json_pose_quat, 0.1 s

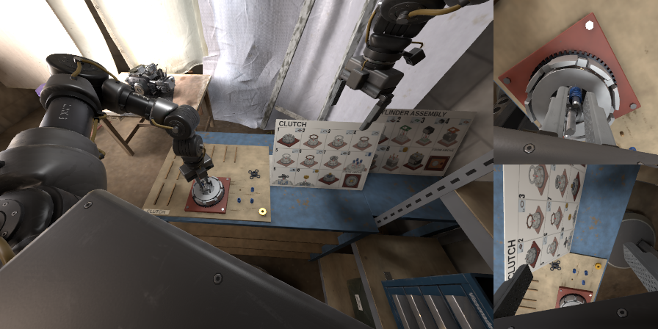R 591 -66 402, 0 0 -100, -71 -70 0, 110. L 377 345 94, 0 0 -100, 91 -42 0, 20. Base. Head 24 52. Camera 119 31 670, 56 25 -79, 41 -91 0
{"right": {"position": [0.591, -0.066, 0.402], "rotation": [0.000, -0.923, 0.384, 0.000], "gripper": 0.110}, "left": {"position": [0.377, 0.345, 0.094], "rotation": [0.000, 0.843, 0.538, -0.002], "gripper": 0.020}, "base": [0.000, 0.000, 0.000], "head": [0.418, 0.907]}

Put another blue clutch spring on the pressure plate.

{"left": {"position": [0.377, 0.338, 0.127], "rotation": [0.000, 0.843, 0.538, -0.001]}}
